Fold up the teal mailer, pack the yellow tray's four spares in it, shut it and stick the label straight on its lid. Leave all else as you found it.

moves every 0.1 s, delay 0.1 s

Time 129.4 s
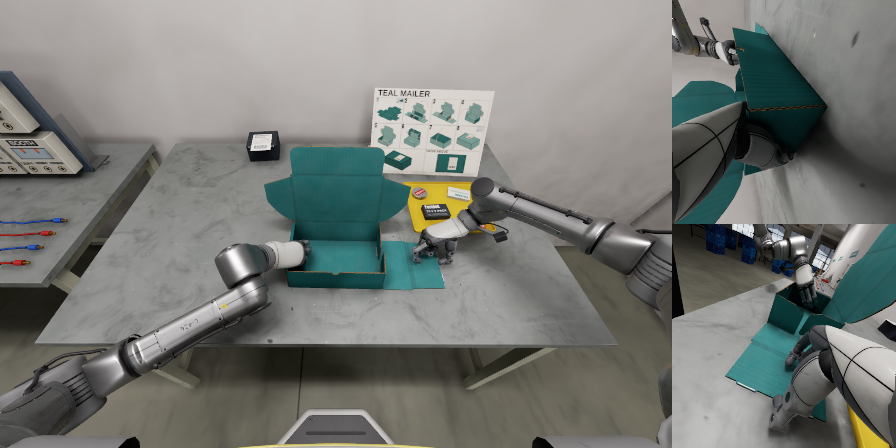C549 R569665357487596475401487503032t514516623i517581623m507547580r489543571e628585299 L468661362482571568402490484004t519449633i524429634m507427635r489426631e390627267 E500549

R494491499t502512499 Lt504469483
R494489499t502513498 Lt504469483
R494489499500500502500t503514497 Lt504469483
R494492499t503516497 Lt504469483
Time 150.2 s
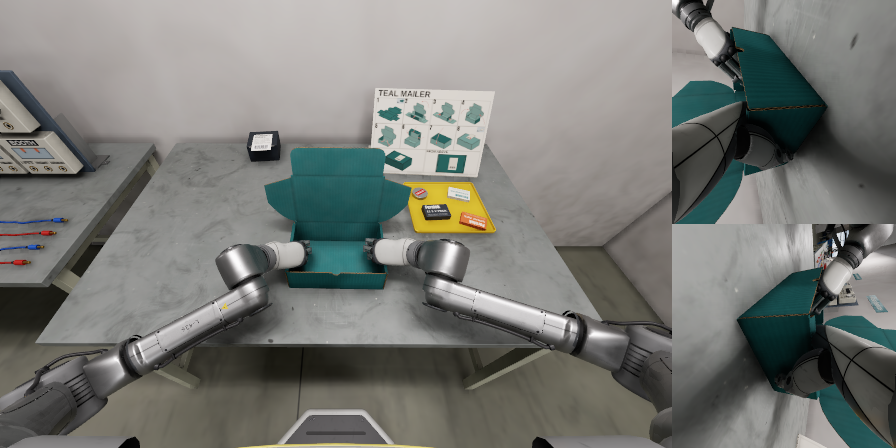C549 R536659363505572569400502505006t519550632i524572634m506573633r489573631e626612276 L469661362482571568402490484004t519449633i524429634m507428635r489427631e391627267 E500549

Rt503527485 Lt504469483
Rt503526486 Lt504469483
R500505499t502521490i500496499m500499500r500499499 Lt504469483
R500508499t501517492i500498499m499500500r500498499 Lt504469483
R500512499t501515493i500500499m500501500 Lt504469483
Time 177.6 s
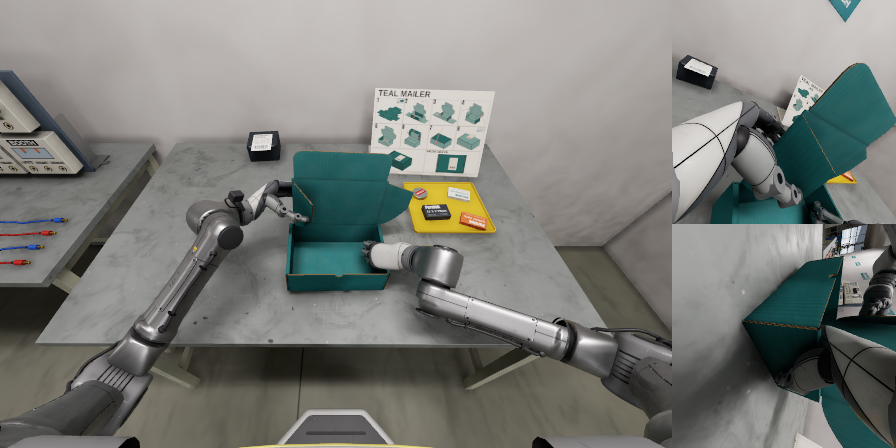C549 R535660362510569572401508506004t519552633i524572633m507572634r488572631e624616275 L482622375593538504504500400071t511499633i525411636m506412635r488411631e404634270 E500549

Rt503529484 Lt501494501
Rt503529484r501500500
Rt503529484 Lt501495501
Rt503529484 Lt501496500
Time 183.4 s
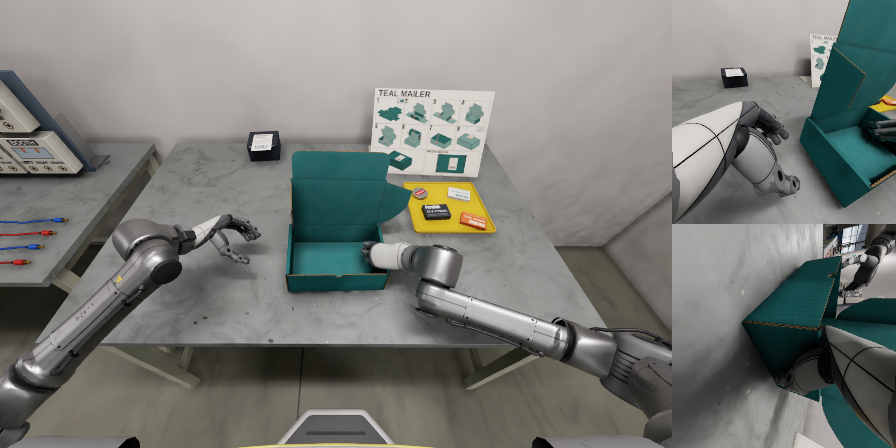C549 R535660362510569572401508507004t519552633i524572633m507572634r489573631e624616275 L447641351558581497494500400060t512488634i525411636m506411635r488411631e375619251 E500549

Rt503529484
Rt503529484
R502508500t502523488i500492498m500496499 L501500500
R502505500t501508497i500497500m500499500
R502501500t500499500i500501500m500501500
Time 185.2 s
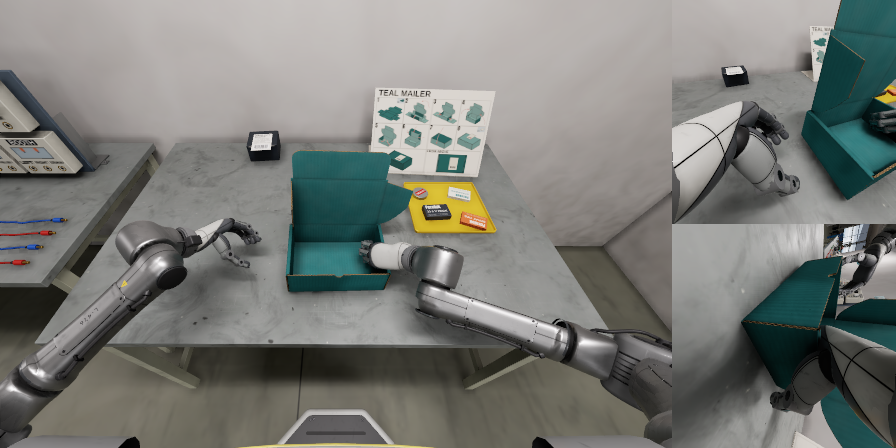C549 R535660362511568572401508507047t514523634i525587635m507585635r489583631e624616274 L447641350557582496494500400060t512487634i525411636m506411635r488411631e375619250 E500549

Ri500497500m500497500r500497500
Rm500497500
Ri500497500m500497500
Ri500497500m500497500
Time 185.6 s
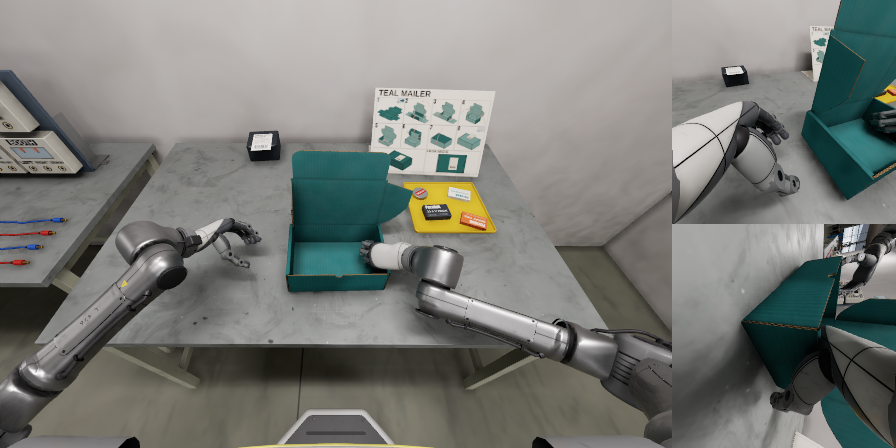C549 R535660362511568572401508507044t514523634i525584635m507582635r489579631e624616274 L447641350557582496494500400060t512487634i525411636m506411635r488411631e375619250 E500549

Ri500497500
Ri500497500
R501501499t500497500i500501500m500502500r500503500
R499498497501496502500t499494500i500505500m500506500r500506500
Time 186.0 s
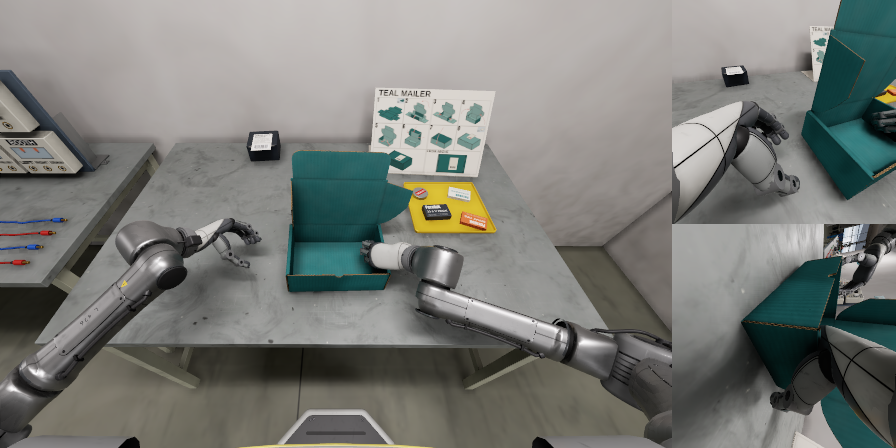C549 R535660362511568572401508507041t514522634i525581635m507579635r489580631e624616274 L447642350557582496494500400060t512487634i525411636m506411635r488411631e375619250 E500549

R497494495501492505500t499491500i500509500m500509500r500509500
R496491494500490507500i500506500r500507500
R496487493499491507500
R499474490495496504500t500498500
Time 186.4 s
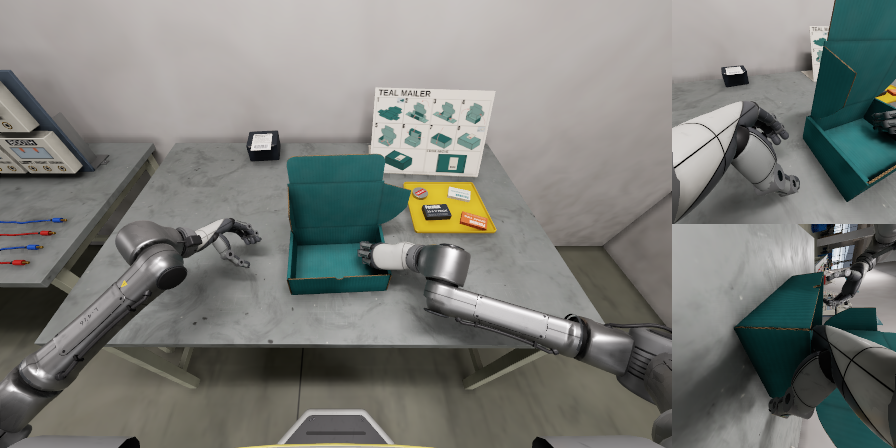C549 R533656359497569572400500495058t513514634i525588635m507588635r489588631e629610275 L447641350557582496494500400060t512487634i525411636m506411635r488411631e375619250 E500549

R501462487490503501500
R503463488487507500500
R503470491486510500500
R504476494485511501500
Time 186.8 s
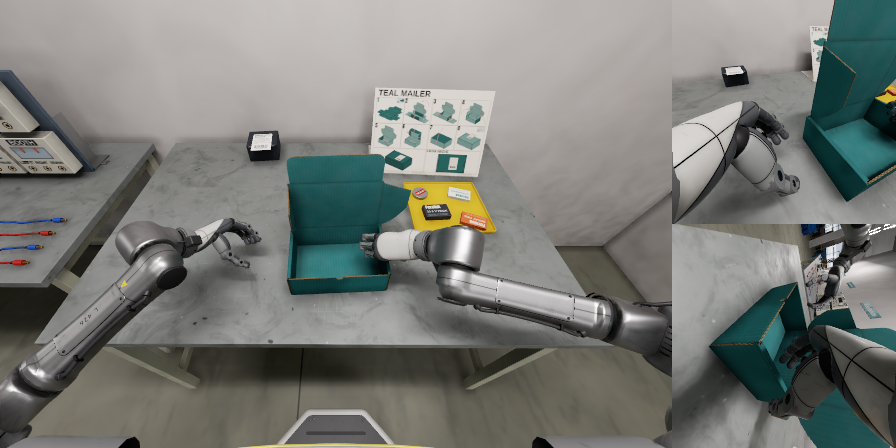C549 R534643355501580560400499504059t512513634i525588635m507588635r489589631e633599281 L447641350557582496494500400060t512487634i525411636m506411635r488411631e375619250 E500549

R505479495485511501500
R508482495486512501500
R511485496487513502500
R515488498488514503500
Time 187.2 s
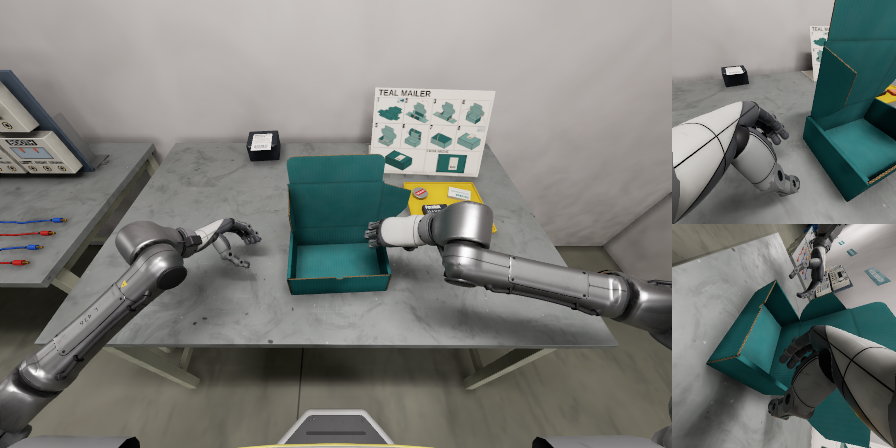C549 R538636352508591541402499522059t512513634i525588635m507588635r489589631e635593285 L447642350557582496494500400060t512487634i525411636m506411635r488411631e375619250 E500549

R519491499489515504500
R522494500491515504500
R524496501492516504500
R526497501493516505500
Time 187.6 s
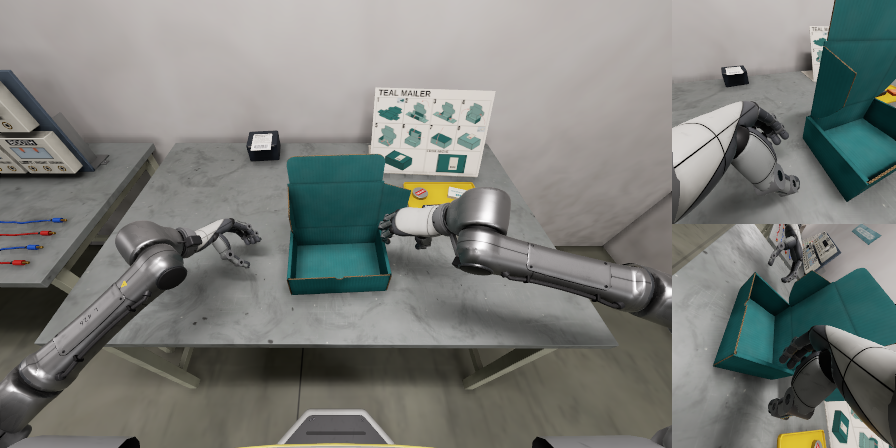C549 R547634352510596526410498543059t512513634i525588635m507588635r489589631e638589282 L447641350557582496494500400060t512487634i525411636m506411635r488411631e375619250 E500549

R526498501493516505500
R526498501493516505500
R524498501493515504500
R515499500496509502500
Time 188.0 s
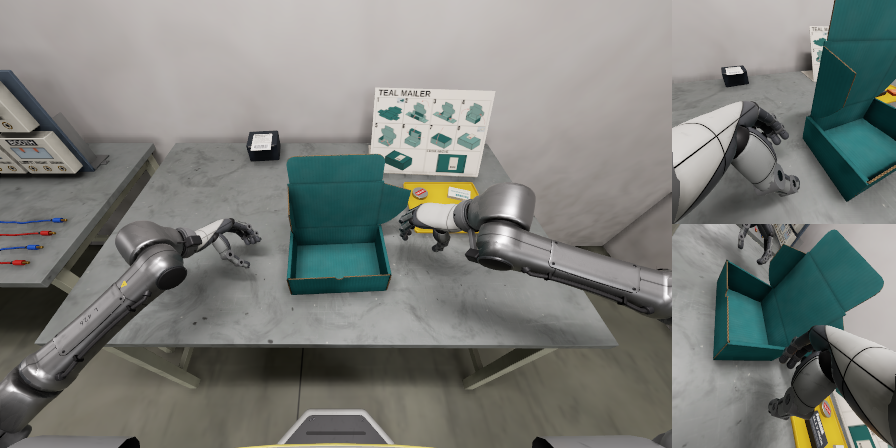C549 R557633352507599513422497563059t512513634i525588635m507588635r489589631e643586276 L446641350557582496494500400060t512487634i525411636m506411635r488411631e375619250 E500549

R505500499499504501500
hold
hold
hold
Rt500497500i500504501m500502500r500499500
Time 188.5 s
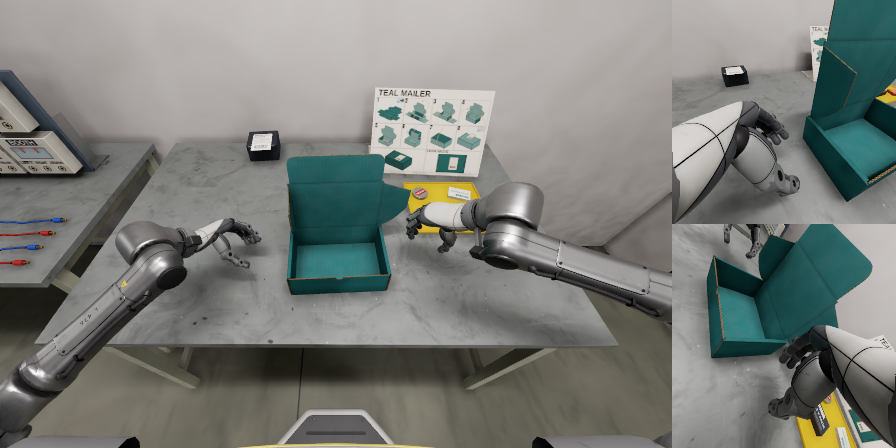C549 R558633352507599512425497566059t512513634i525588635m507588635r489589631e643586275 L446641350557582496494500400060t512487634i525411636m506411635r488411631e375619250 E500549

Rt498490501i500509502m500508501r499483495
Rt497483500i501519500m500516500r499465478
Rt497481499i501518499m500520500r500458453
Rt498486498i500511499m500516499r501474449
Ri500506498r502491465
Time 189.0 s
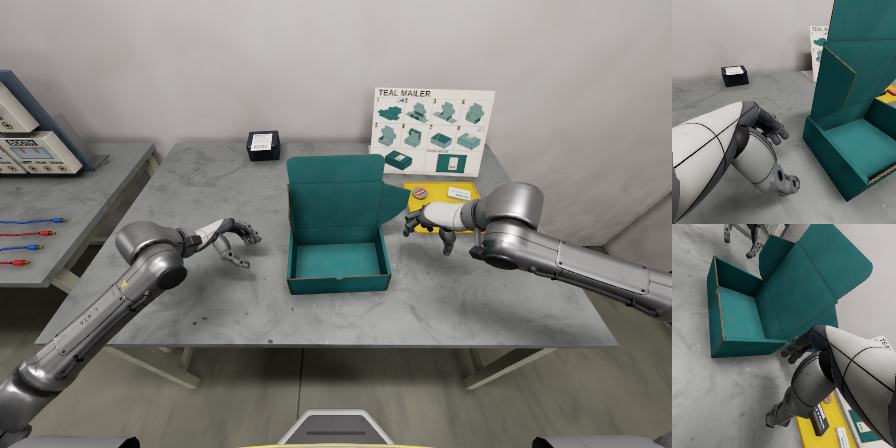C549 R558633352507599512425497566098t509494634i526609636m507607636r488546596e643586275 L446641350557582496494500400060t512487634i525411636m506411635r488411631e375619250 E500549

Rr501499486
Ri500503499r501500496
R502500501500501500500t500502500i500502499m500498500
R514503508499507501500t501505501i500499500m500495500
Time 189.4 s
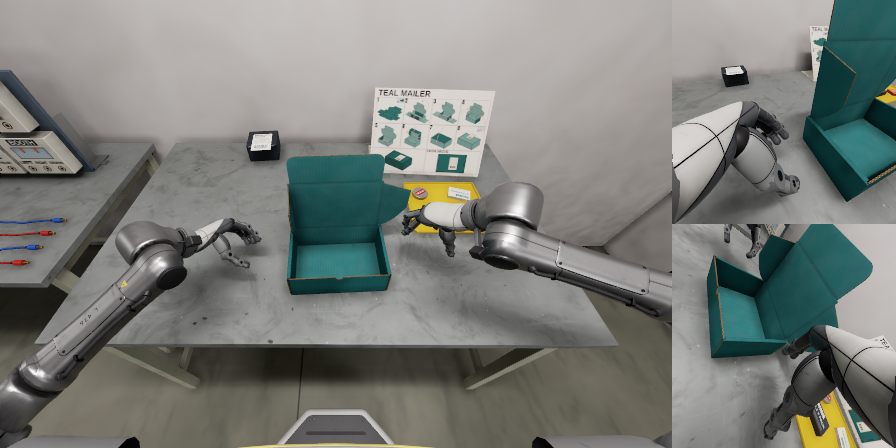C549 R559633352507599512425497566104t509490633i525609636m507612635r489543572e643586275 L446641350557582496494500400060t512487634i525411636m506411635r488411631e375619250 E500549

R526507515498513502500t501508501i500495500m500491500
R532510518498516502500t502510500i500494499m500490500
R532510519499517502500t502511500m500489500
R529509523499517502500t502509500m500495500
